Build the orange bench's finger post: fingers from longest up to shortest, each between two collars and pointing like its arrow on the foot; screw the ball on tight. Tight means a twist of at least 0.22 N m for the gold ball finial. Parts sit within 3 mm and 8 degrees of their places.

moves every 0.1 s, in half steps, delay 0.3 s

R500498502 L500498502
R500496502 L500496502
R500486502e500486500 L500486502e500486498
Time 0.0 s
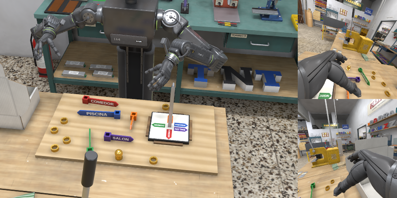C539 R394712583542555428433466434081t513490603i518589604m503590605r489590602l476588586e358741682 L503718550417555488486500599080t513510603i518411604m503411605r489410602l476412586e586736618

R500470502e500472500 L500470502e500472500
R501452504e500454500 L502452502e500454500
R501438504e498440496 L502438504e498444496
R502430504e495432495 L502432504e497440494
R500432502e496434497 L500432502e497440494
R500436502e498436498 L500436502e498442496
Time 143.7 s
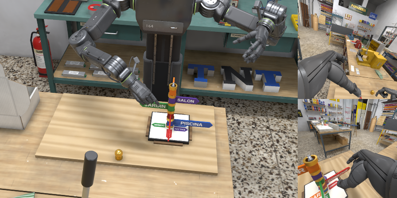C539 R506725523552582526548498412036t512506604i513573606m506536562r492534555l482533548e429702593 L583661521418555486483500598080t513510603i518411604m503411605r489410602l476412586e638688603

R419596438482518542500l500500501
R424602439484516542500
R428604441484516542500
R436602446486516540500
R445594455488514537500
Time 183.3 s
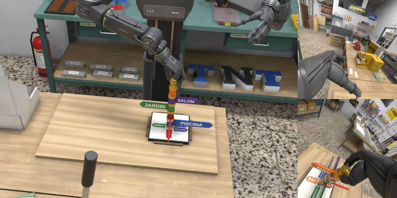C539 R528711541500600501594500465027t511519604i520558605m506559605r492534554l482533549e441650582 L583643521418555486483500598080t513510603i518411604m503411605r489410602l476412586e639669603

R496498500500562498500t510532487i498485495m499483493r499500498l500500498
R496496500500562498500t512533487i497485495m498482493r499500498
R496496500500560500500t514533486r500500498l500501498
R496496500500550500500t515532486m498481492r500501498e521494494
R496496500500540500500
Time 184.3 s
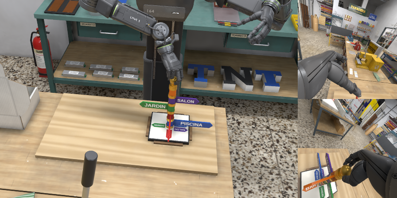C539 R528711541501600501552500415024t506521603i521556605m504559605r492534548l482535543e446642581 L583643521418555486483500598080t513510603i518411604m503411605r489410602l476412586e638669603

hold
hold
R496496502t517533485i497483494r499501499
hold
hold
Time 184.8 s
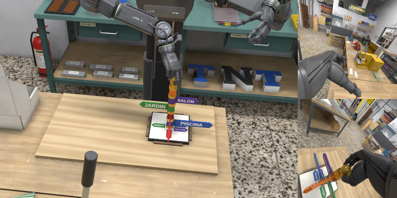C539 R528711541501600501544500410024t507521603i521557605m503559605r492535547l482535542e447642581 L583643521418555486483500598080t513510603i518411604m503411605r489410602l476412586e638669603

Rt509518495i497491498m501491497
R496494502t499500500i499500500m500500501r501499500
Rt499499500i499501500m500501500
Rt500499500i500501500m499501500
Rt501499499i500501499m499502499
R498496504t501498500i500502500m500503500
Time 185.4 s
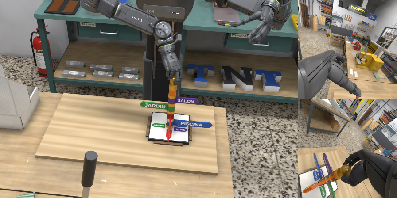C539 R528711541501600501543500410026t508520604i521558605m504560605r491536547l482535542e447642581 L583643521418555486483500598080t513510603i518411604m503411605r489410602l476412586e638669603

R498488504t502491500i499508500m501508500r499500503l500498502
R499478506t503487501i500516500m501513500r500499503l500498504
R493460511501500494500t503484501i499517500m501516500r500499506
R488446517505500487500t503489501i499510500m501510500r500500504
R479434528510500479500m501504500r500500502l501500504e448480523
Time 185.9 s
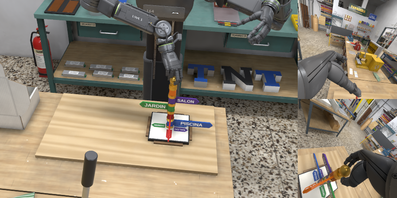C539 R528710541501600501543500410039t509513604i521565605m504566605r492535548l482534543e448642581 L583643521418555486483500598080t513510603i518411604m503411605r489410602l476412586e638669603

R472430541515500470500r500500502e429480533
R463434556518500462500t501500500r500499502
R458444566520500458500r500500502
R453458575522500456500
R452472579522500454500r500500501
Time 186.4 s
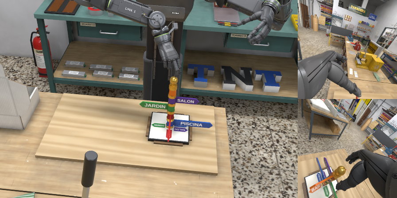C539 R526699545512599506542500409066t512500605i520578605m505578605r492534554l482533549e440638584 L583643521418555486483500599080t513510603i518411604m503411605r489410602l476412586e638669603

R452486579522500456500
R455498573520500460500
R464506560517500468500
R474510545512500477500
R485508528509500485500
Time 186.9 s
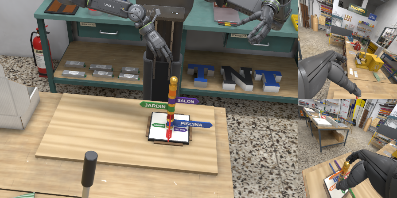C539 R518692559540590518542500409065t513500605i520578605m505578605r492534555l482533550e421642595 L583643521418555486483500599080t513510603i518411604m503411605r489410602l476412586e638669603

hold
hold
hold
hold
hold
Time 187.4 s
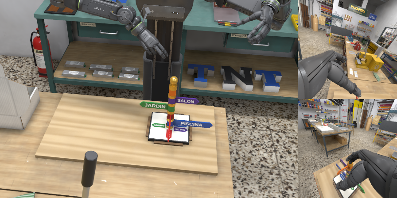C539 R514693566552582524542500409065t513500605i520578605m505578605r492534555l482533550e411648603 L583643521418555486483500598080t513510603i518411604m503411605r489410602l476412586e638669603

hold
hold
hold
hold
hold
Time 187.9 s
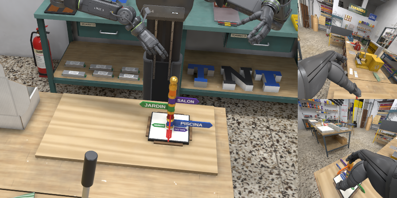C539 R514693566552582524542501409065t513500605i520578605m505578605r492534555l482533550e411648603 L583643521418555486483500598080t513510603i518411604m503411605r489410602l476412586e638669603

hold
hold
hold
hold
hold
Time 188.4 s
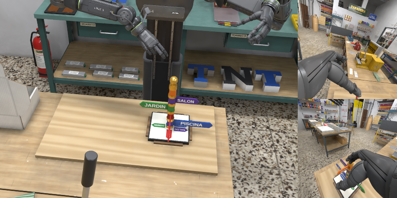C539 R514693566552582524542501409065t513500605i520578605m505578605r492534555l482533550e411648603 L583643521418555486483500598080t513510603i518411604m503411605r489410602l476412586e638669603

done
